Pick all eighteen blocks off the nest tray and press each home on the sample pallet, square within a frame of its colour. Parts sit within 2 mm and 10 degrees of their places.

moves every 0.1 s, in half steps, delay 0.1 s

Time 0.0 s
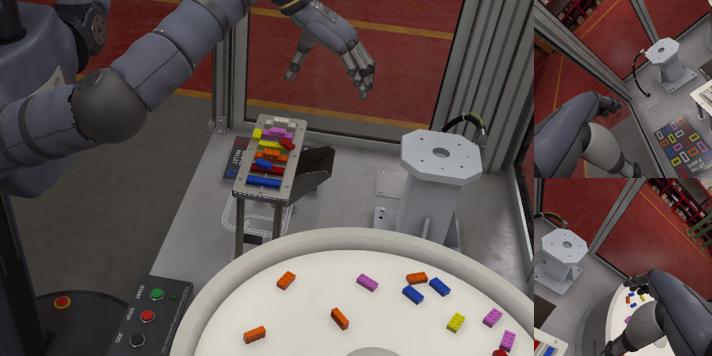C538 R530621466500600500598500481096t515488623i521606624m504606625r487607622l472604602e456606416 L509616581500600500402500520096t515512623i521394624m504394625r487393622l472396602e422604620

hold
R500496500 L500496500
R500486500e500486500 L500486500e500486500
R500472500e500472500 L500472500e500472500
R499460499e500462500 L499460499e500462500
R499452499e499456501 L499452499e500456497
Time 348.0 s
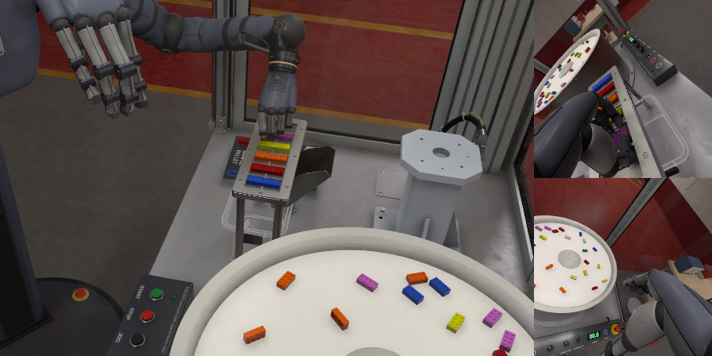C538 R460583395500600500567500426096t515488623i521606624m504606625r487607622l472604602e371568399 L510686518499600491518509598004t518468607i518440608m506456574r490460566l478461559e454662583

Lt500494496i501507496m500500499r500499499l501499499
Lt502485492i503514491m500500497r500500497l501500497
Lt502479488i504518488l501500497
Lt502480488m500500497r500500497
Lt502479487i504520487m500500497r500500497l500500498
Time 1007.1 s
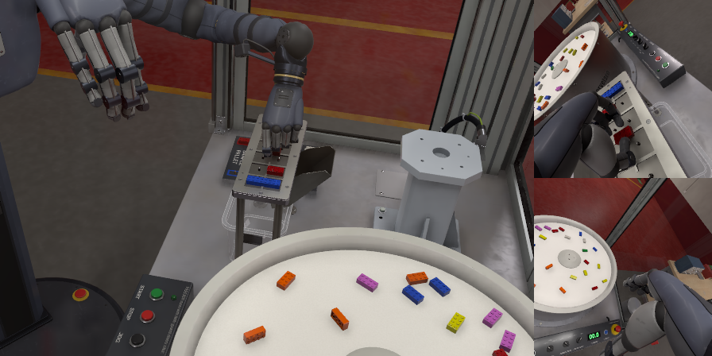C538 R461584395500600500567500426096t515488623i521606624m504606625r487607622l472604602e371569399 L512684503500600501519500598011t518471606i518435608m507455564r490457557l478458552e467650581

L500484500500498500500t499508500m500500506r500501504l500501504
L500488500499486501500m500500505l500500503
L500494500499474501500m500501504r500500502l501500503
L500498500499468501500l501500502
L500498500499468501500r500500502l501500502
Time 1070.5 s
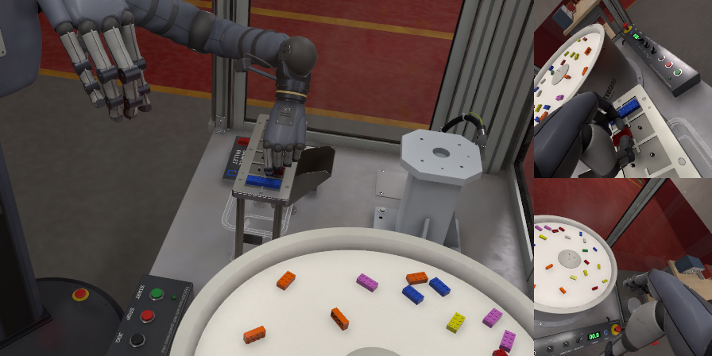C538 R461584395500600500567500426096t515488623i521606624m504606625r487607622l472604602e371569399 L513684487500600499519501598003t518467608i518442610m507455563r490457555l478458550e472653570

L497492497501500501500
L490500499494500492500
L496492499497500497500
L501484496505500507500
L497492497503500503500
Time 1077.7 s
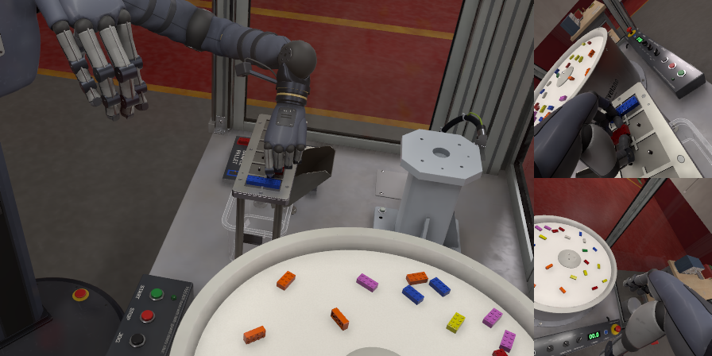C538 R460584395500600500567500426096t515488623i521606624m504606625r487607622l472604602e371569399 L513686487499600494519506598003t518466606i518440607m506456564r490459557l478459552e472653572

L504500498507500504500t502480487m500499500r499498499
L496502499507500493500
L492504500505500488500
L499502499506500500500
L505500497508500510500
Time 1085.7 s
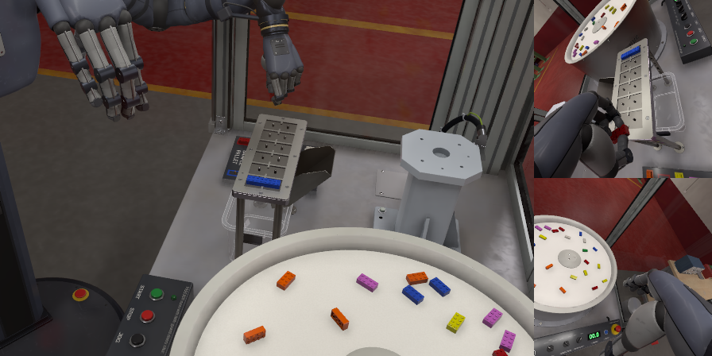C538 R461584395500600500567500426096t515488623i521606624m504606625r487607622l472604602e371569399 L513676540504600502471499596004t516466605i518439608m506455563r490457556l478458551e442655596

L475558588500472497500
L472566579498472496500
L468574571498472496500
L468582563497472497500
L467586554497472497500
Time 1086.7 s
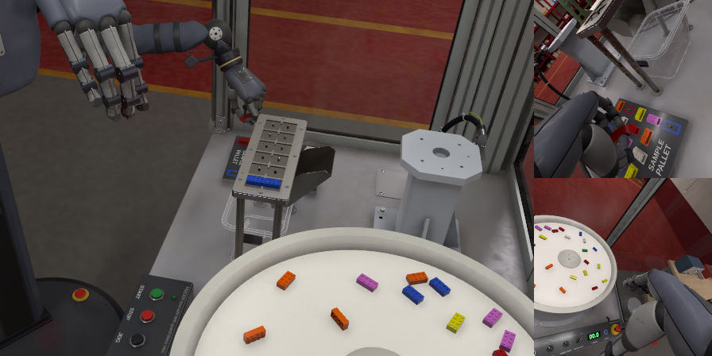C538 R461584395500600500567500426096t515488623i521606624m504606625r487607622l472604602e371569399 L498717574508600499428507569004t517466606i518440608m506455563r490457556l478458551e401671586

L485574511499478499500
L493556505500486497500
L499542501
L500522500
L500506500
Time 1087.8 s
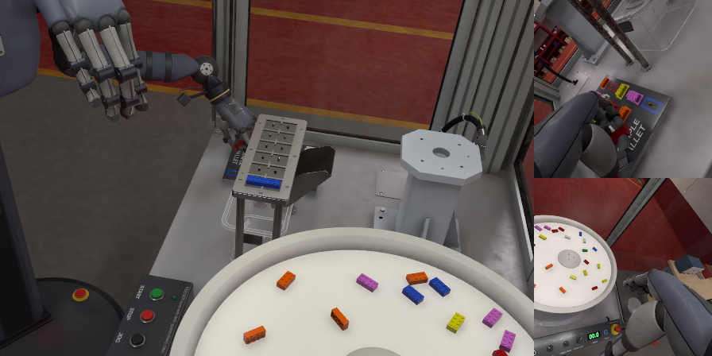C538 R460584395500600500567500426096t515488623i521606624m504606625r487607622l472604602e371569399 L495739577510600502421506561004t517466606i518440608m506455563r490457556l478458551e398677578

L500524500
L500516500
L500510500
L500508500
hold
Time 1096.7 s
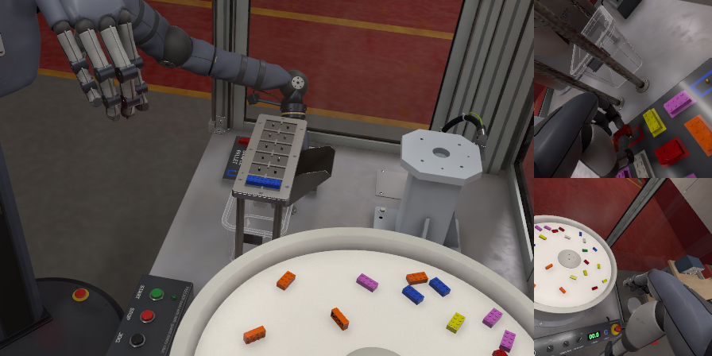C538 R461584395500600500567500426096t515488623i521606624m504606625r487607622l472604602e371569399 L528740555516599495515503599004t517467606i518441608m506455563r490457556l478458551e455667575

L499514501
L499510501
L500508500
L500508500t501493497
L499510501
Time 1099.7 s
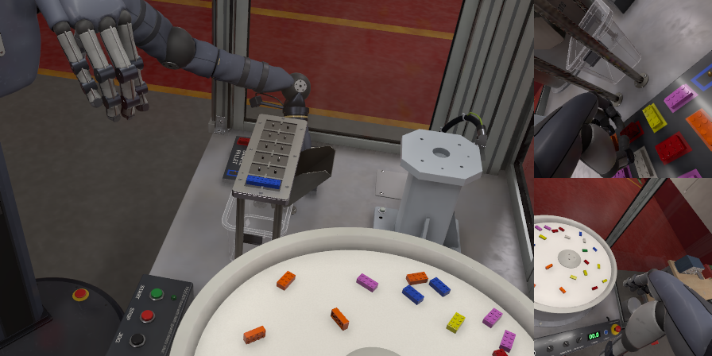C538 R461584395500600500567500426096t515488623i521606624m504606625r487607622l472604602e371569399 L530742555516599497515500599002t517467606i518442608m506456574r490460566l479461560e457666574

L500508500t500497500i500501500
L500508500t500499500
L499512501t501496497i501505498m500500499r500500499l500500499
L499512501t502489493i503512494m500500497r500500497l500500497
L499512501t502484490i503516491l501500497
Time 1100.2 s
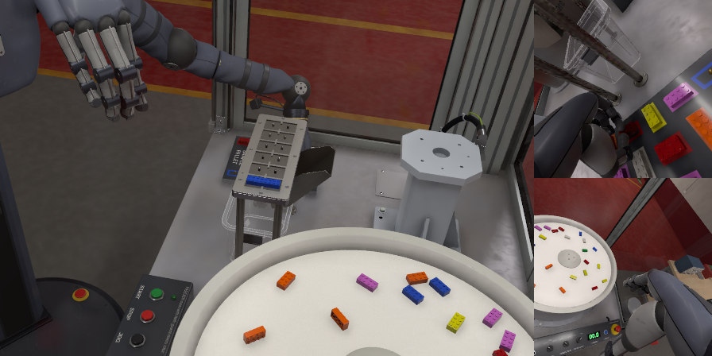C538 R460584395500600500567500426096t515488623i521606624m504606625r487607622l472604602e371569399 L530743555516599497515500599000t517464606i519444607m506456574r490460566l479461560e458666573

L499514501i503514492m500500497r500500497
L497514500t502485491i502511494m500500497r500500497l501499497
L497516500t502487493i502510496m500500497
Lt501488493i501509496m500500497r500500497l500500498
L496516502t501489494i501507497m500500497r500500497l500500498
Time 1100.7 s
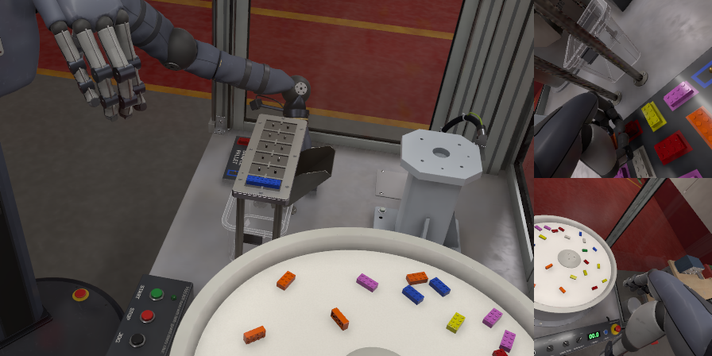C538 R460584395500600500567500426096t515488623i521606624m504606625r487607622l472604602e371569399 L530743555517599497515500599000t518464606i520448605m507456568r490460561l479460555e458666572

Lt501490495i501507498m500500497l500500498
Lt501491495i500506498m500500497r500499497l500499498
Lt500493497i500504499r500499499
L493510502t500498499i500502500m500500501r500500501l500500501
L494504500t500501500i500499500m500500502
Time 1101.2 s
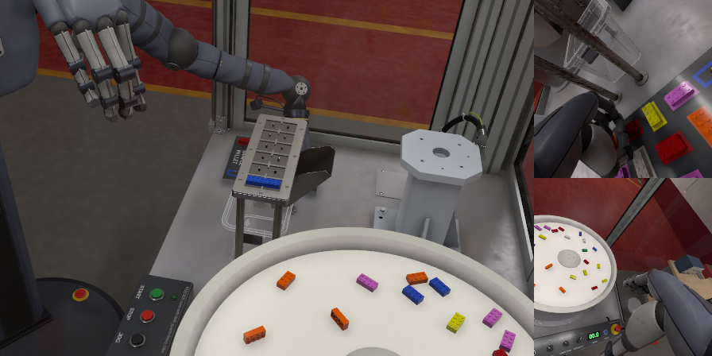C538 R460584394500600500567500426096t515488623i521606624m504606625r487607622l472604602e371569399 L530743555517599497515500599000t518464606i520448605m507456564r490459558l479460552e458666572

L496496502t500502500i500498500
L496490502t500504500i499496500
L499486501t500504500i499496500
L500490500t500502500i499494501m500500503r500500502l500500502
L501494499i499495502m500500506r500501503l500501504
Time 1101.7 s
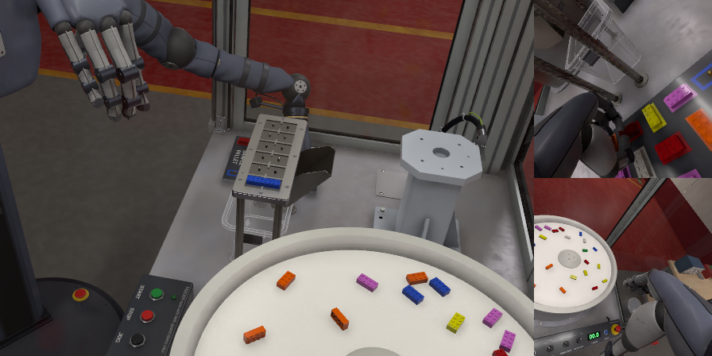C538 R461584395500600500567500426096t515488623i521606624m504606625r487607622l472604602e371569399 L530742555516599498515500599002t518468606i519444605m507456566r490460559l479460554e457666574

Li499496502
L500500500i499497502m500500502r500500502l501500504
Lt500501501m500500502r500500502l501500502
Lt500497501i500503501m499500503r500499504l500500502
L499500501t500496500i501505500l500500501
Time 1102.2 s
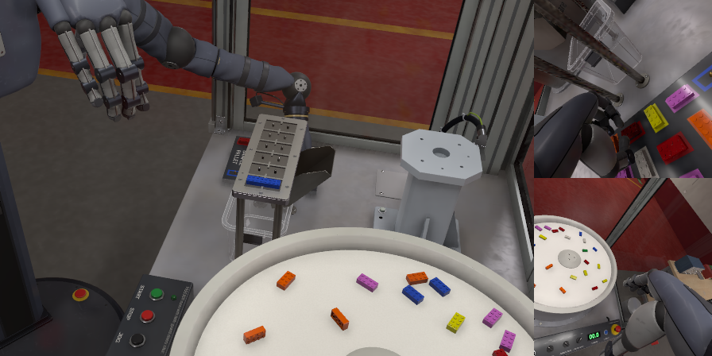C538 R461584395500600500567500426096t515488623i521606624m504606625r487607622l472604602e371569399 L530741555516599497515500599006t518468606i518438608m507457572r490460563l479461559e457666574

L497502503t500496500i501505500
L497506503t500497500
L499508501i500502500
L500510500
L501510499t500501499i500503499
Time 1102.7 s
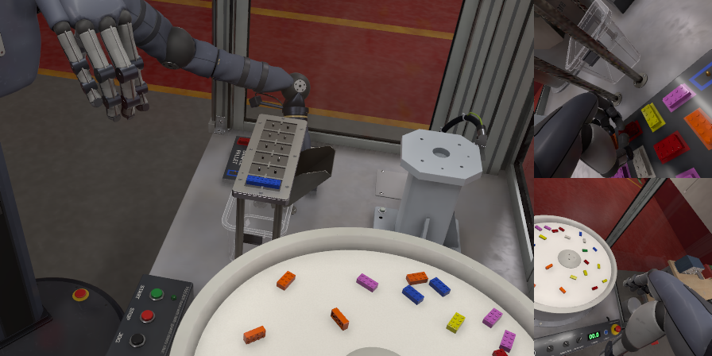C538 R461584395500600500567500426096t515488623i521606624m504606625r487607622l472604602e371569399 L529742556516599497515500599000t518463607i519443608m506457574r490460566l479461560e457666574

L500510500t501494496i502509496m500500498r500500498l500500498
L499512501t502488492i503513492m501500497r500500497
L497514503i502512493m501500497l501500497
L497516503i501510495m500500497r500500497
L496518502t501489495i501509497m500500497r499500497l501499497
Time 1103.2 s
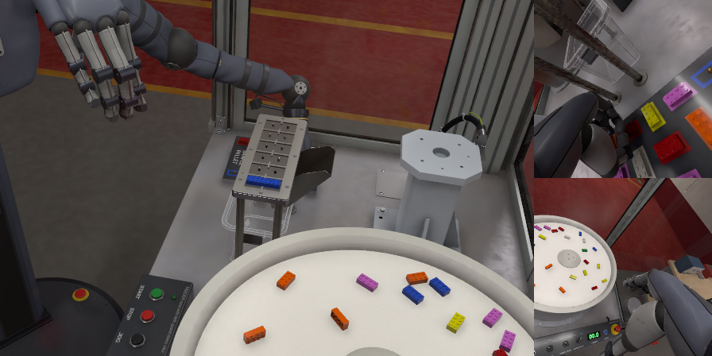C538 R460584394500600500567500426096t515488623i521606624m504606625r487607622l472604602e371569399 L530743555517599497515500599000t518463605i519447605m507457571r491460564l479461558e458666573

L496520502t501490495i501508497m500500497
L495522503m500500497r500500497l500500498
L496522502t501493497i498502501m500500497l500500498
Lt501494498i498500503m500500497r500499497l500500498
L497524500m500500497l500499498
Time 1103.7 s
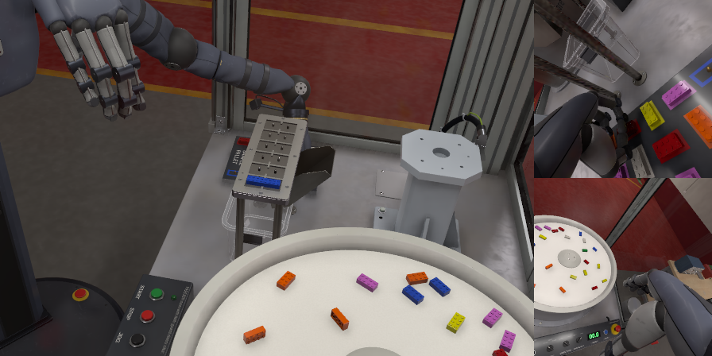C538 R460584395500600500567500426096t515488623i521606624m504606625r487607622l472604602e371569399 L530744556516599497515500599000t517462605i522452602m506457566r490460559l479460554e459666572

Lt501494498m500499498r500499498l500499498
Lt500495498i499500503m500499498r500499498
Li499499503m500499499l500499499
Lr499499499
Lr499499499
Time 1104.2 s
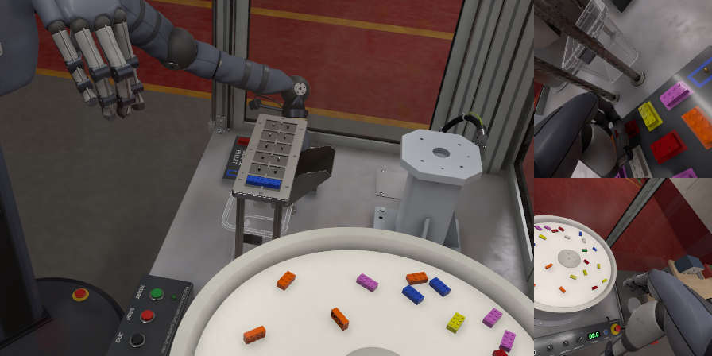C538 R460584395500600500567500426096t515488623i521606624m504606625r487607622l472604602e371569399 L529744556516599497515500599000t518464605i520451602m507455563r490458556l478459551e459666572

Lt501492497i500501503
Lr500499500
L500514500t500494498i499499504m500500502r500501502l500501501
L499508499t500498500i499494505m500501506r500501504l501501503
L500502497t500501501i498491506m500503509r500502508l501502507
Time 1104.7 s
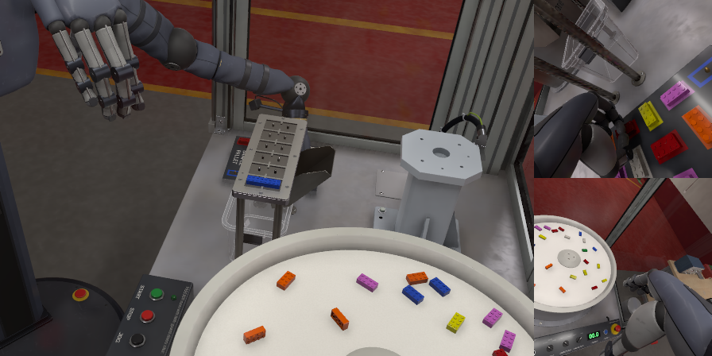C538 R460584395500600500567500426096t515488623i521606624m504606625r487607622l472604602e371569399 L529744556516599497515500599000t518464605i520451602m507455563r490458556l478459551e458666572

L501496499i498490506m500501508r500501505l501501504
L500494497i497489506
L498492496i497488506r500500502l500500502
L499496499i498493503m500499502
Li500498501r500500502
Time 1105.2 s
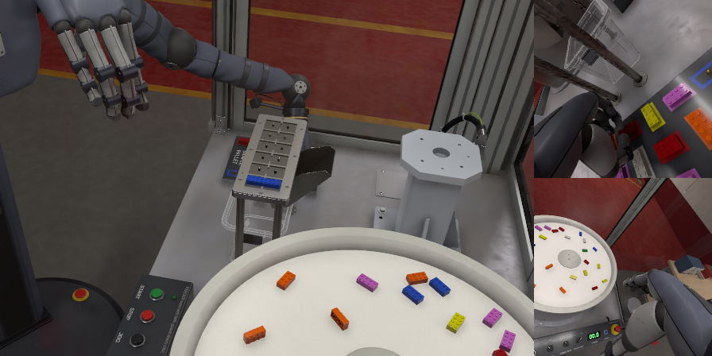C538 R461584395500600500567500426096t515488623i521606624m504606625r487607622l472604602e371569399 L529742555516599497515500599001t518464606i518440609m507457573r490459563l479460557e457666574

Li501503499r500500502l500500501
Li501504498
Lt500497500i501506498
L500496503t500495497i501506496m500500499r500500499l501500500
L502494507t500499500i500501500r500501500l501500501
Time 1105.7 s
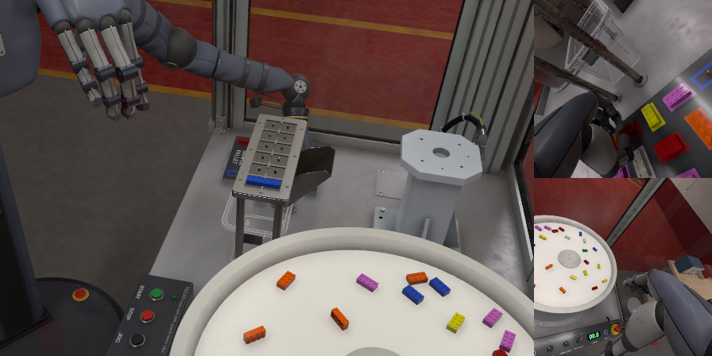C538 R461584395500600500567500426096t515488623i521606624m504606625r487607622l472604602e371569399 L529742555516599497515500599000t518464606i519441608m507456575r490460566l478460559e457666574

L500498506t501497498i501505498r500500499l501500500
L500506503t501489493i502513493m500500497r500500497l500500498
L500510500t500501500i500501500m499500500r500499500l500501500
L500510500t499503503i499496503r500500501
L499508499m500500502r500500502
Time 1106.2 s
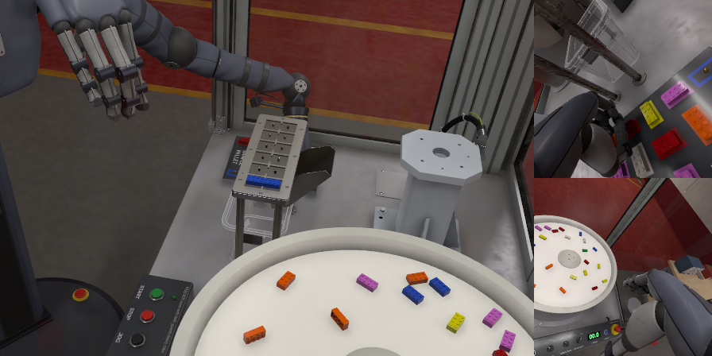C538 R461584395500600500567500426096t515488623i521606624m504606625r487607622l472604602e371569399 L530743557516599497515500599000t518460604i520448605m506456572r490460564l479461558e458666574

L497510500i499496503
L497514500
L499516501i498495504
L499516501i498494505
L499518501
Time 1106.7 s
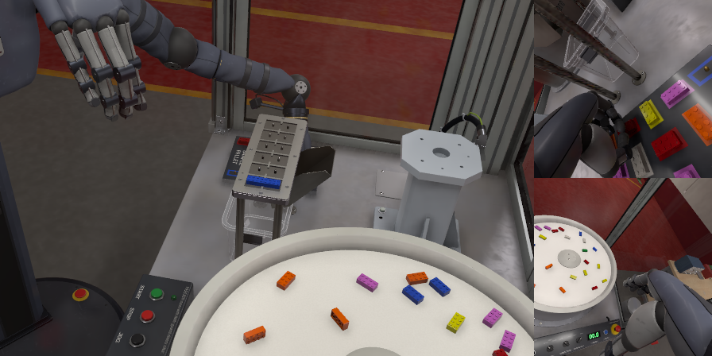C538 R460584395500600500567500426096t515488623i521606624m504606625r487607622l472604602e371569399 L530743556517599497515500599000t517462607i520447605m506456574r490460566l479462559e459666573

L497516500i498493505
L497516500i497492506
L497518500i497492507
L497520503i497491508
Li497490508
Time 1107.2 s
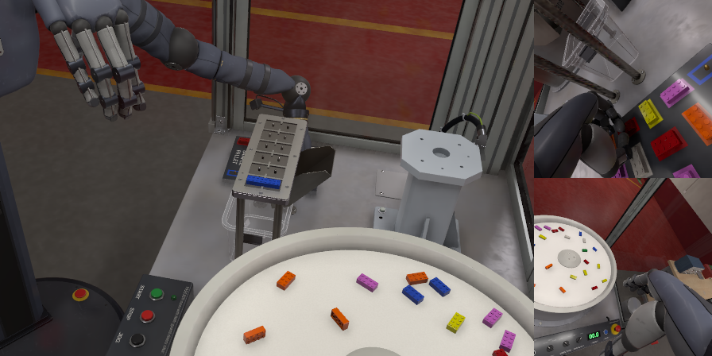C538 R460584395500600500567500426096t515488623i521606624m504606625r487607622l472604602e371569399 L530744556516599497515501599000t517462607i519447604m506456574r490460566l479462559e459666572

Li497489509
hold
Li496488510
L497522500
L497522500i496487510
L497522500t500502500i496483510
L497516500i495482510
L497510500i495481510
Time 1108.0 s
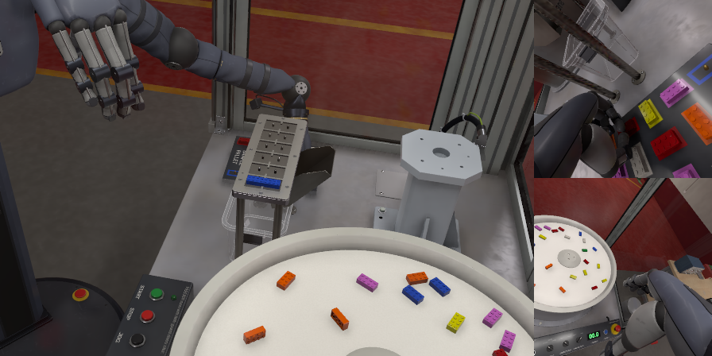C538 R460584395500600500567500426096t515488623i521606624m504606625r487607622l472604602e371569399 L530744556517599497515500599000t517463607i519446605m506456574r490460566l479462559e459666572

L497504500i496483509
L499500499i496485507
L500500497
L500502497i498493502
L501496499i502510495
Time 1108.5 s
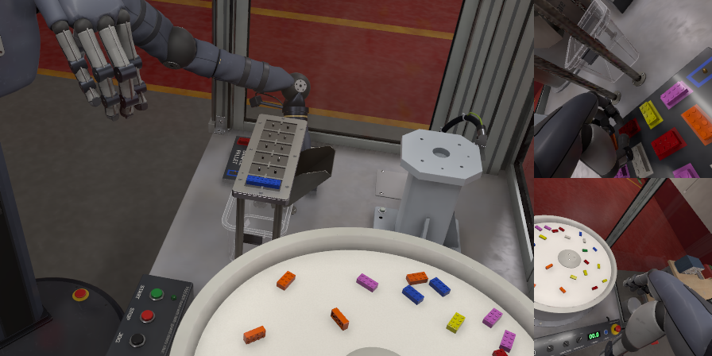C538 R460584395500600500567500426096t515488623i521606624m504606625r487607622l472604602e371569399 L530743557516599497515500599007t517465607i516428615m506456574r490460566l479462559e458666574

Li502513493
Li502511494
Lt500500499
Lt500501500
L500500497t500500499i500503500
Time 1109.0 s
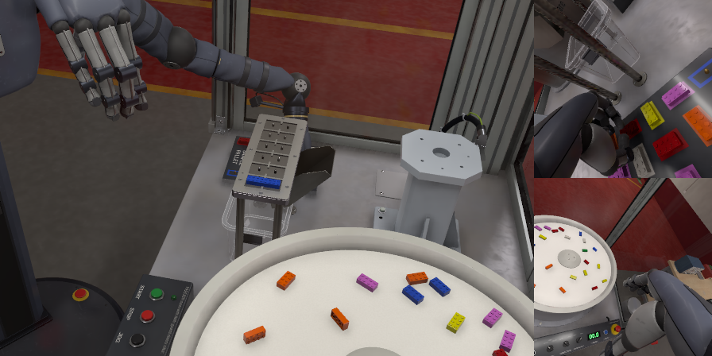C538 R460584395500600500567500426096t515488623i521606624m504606625r487607622l472604602e371569399 L530742556516599497515500599001t517464607i518441608m506456574r490460566l479462559e457666574

L498494493t500498500
L497496492t500501500i500501500l500499500
L498502496t501494497i502507496m500500499r500500499l500499499
L499508499t500498500i500501500m500500501r500500501l500499500
L500510500t501495497i501505497m500500499r500500499l500500499
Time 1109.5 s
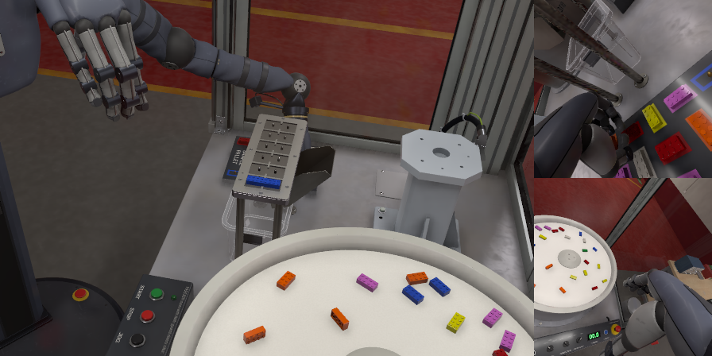C538 R460584395500600500567500426096t515488623i521606624m504606625r487607622l472604602e371569399 L529742555516599498515500599000t518463606i519444607m506456574r490460566l479461559e457666574

L500510500t501490494i501510494m500500497r500500497l500500498
L500510500t499501501i499498501m499500500r500500501l500500501
L500508500i499496503m500500502r500500501
L499510501t500503502i498495503m500500502r500500502
L500514500i498495503
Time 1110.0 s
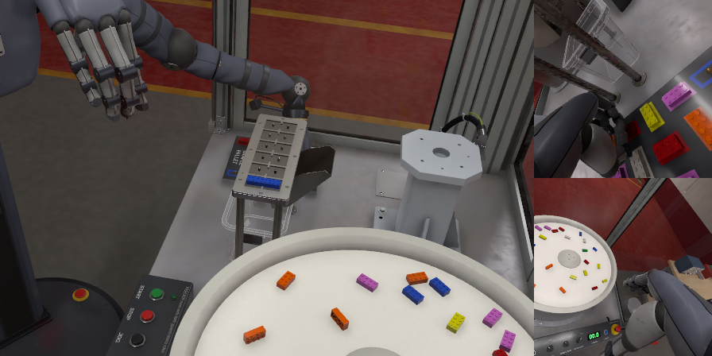C538 R460584395500600500567500426096t515488623i521606624m504606625r487607622l472604602e371569399 L530744555516599497515500599000t517461605i520447605m506456574r490460566l478461559e458666573

Lt500502502i498495504
L499516501i498494505
L499518501i499496503
L497520500t500497500i500501501m500500498r500500498l501500498
L497522500t501494498i501505499m500500497r500500497
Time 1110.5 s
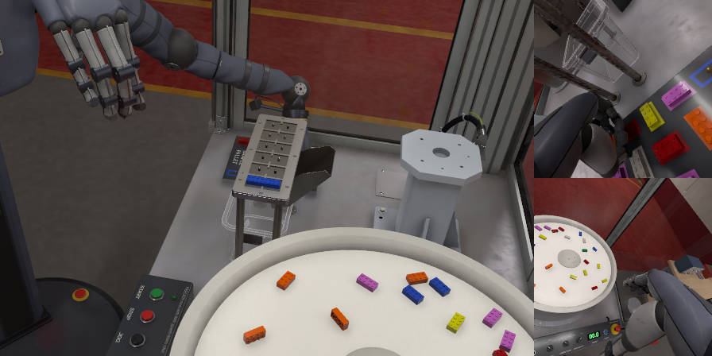C538 R460584395500600500567500426096t515488623i521606624m504606625r487607622l472604602e371569399 L530744555517599497515500599000t518461605i519446605m506456574r490460566l478461560e458666572

Lt501492496i501506498m500500497r500500497l501500497
L497522503t501494497m500500497r500500497
Lt501495498m500500497r500500497l501500498
L497520503t501494498m500500497r500500497l500500498
Lt501493497i501506499m500500497r500500497l500500498
Lt501492497m500500497l500500498
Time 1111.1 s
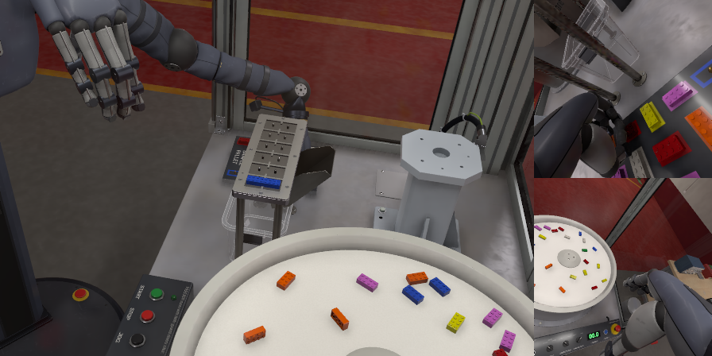C538 R460584394500600500567500426096t515488623i521606624m504606625r487607622l472604602e371569399 L530744555516599497515501599000t518459603i520447604m506456569r490460561l479460556e459666571

Lr500500498
L496516504t501495498i500504499
L496508504t500502501i499497502m500500503r500500502l500500502
L497494503t500510503i498490504m500501507r500500504l500499504
L497476503t500512504i498488504m500500506l500501505
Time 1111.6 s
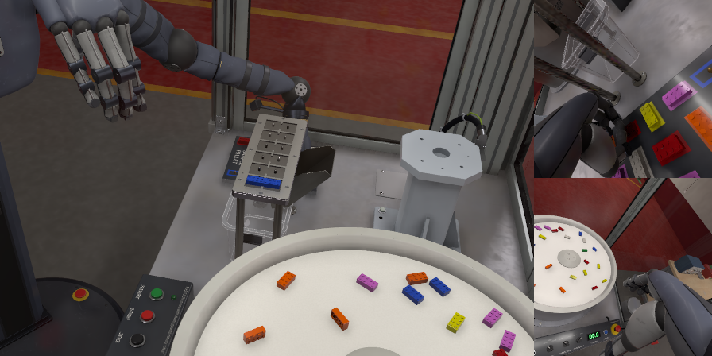C538 R460584395500600500567500426096t515488623i521606624m504606625r487607622l472604602e371569399 L530744555516599497515500599000t518460604i519446604m506456568r490460560l479460555e458666572

L499450501499500501500i498489503m500499504l500501504
L497426506499500504500i499496501m500500502r500500502
L499410510499500504500t500502500i500499500m500500502r500500502
L498404511497500506500r500500502
L496402507497500506500r500500502
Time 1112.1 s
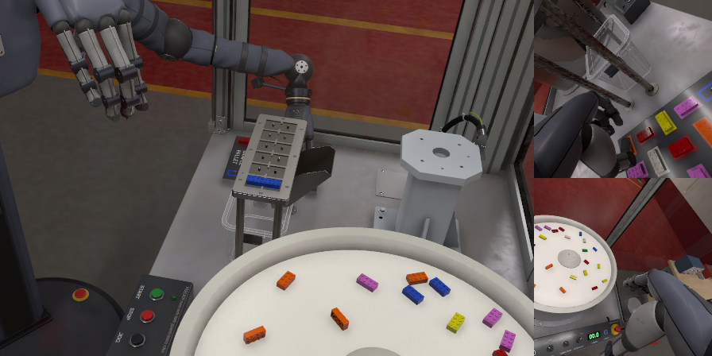C538 R460584395500600500567500426096t515488623i521606624m504606625r487607622l472604602e371569399 L529727557514599497515501599010t518471607i518435608m507456574r490460564l478461560e454664580

L495398503497500506500
L490398496497500506500r500499501
L488400489497500506500
L486402479497502506500
L483406471e501478517
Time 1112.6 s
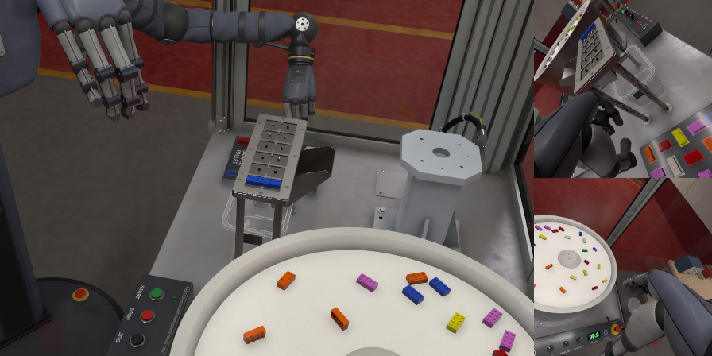C538 R461584395500600500567500426096t515488623i521606624m504606625r487607622l472604602e371569399 L527700556509599495515504599011t518471607i518435608m506456574r490460566l478461560e452658588

L479412460499500504500
L477418447497500506500
L475426435497500506500
L473436425
L472448418499502504500
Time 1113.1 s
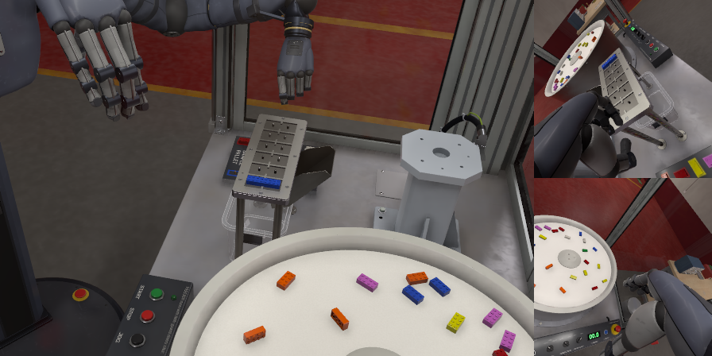C538 R461584395500600500567500426096t515488623i521606624m504606625r487607622l472604602e371569399 L520678542505600494515505599011t518471607i518435608m506456574r490460566l478461560e454654590

L473456414
L473466411497502503500
L471474407497502503500
L474480404
L475488402497500503500e534484483
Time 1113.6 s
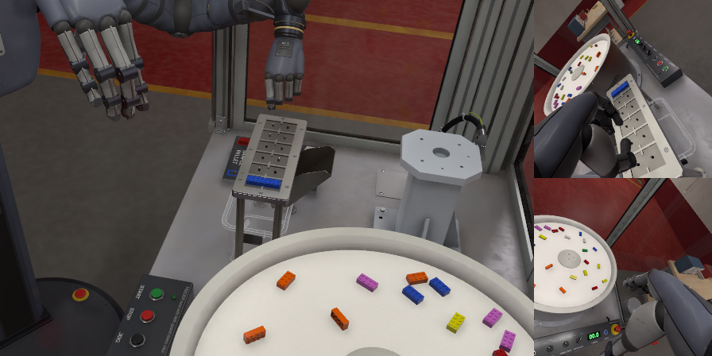C538 R461584395500600500567500426096t515488623i521606624m504606625r487607622l472604602e371569399 L513668519502600493517506598011t518471607i518435608m506456574r490460566l478461560e459653587

L476494401e534484480
L476500401499502501500e537490471
L476508401499502501500
L478514402497502503500
L483522412
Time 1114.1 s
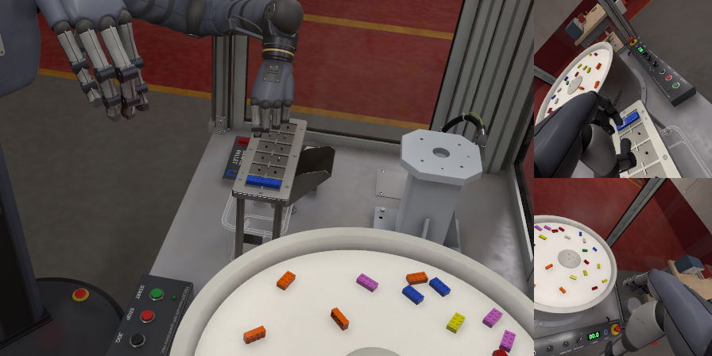C538 R461584395500600500567500426096t515488623i521606624m504606625r487607622l472604602e371569399 L506668492500600494518506598011t518471607i518435608m506456574r490460566l478461560e469649579

L486530429496500502500
L490536454
L496538480
L500530497
L499514501500500500500
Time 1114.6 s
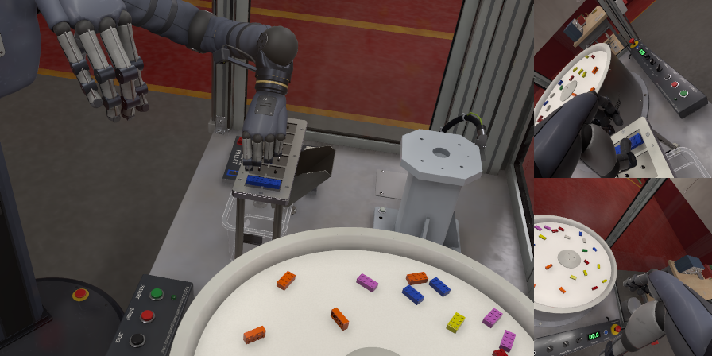C538 R461584395500600500567500426096t515488623i521606624m504606625r487607622l472604602e371569399 L503676479498600492518508598011t518471607i518435608m506456574r490460566l478461560e473653570

hold
L500500500
hold
L501512499
L501530499500502500500
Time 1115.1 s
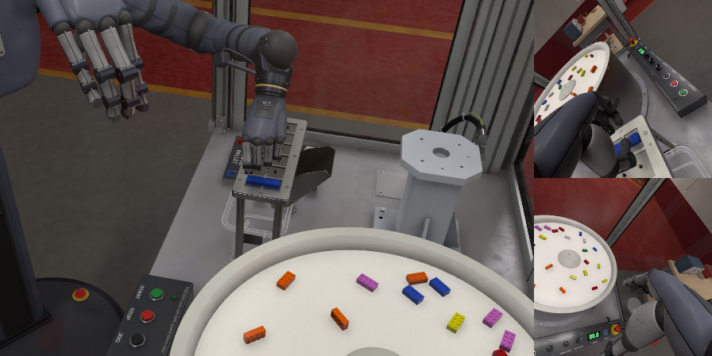C538 R461584395500600500567500426096t515488623i521606624m504606625r487607622l472604602e371569399 L503677479498600492518508598011t518471607i518435608m506456574r490460566l478461560e472654570

L500538500
L500534500
L500528500
L500522500
L499514499
